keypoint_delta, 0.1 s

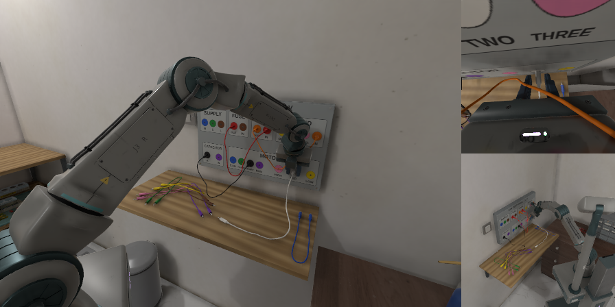R 242 327 730, 22 86 47, 90 1 -43, 26. Base. Camera 487, 1 34 94, 100 -2 0

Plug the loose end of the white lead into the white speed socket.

R500499499499500500499500500
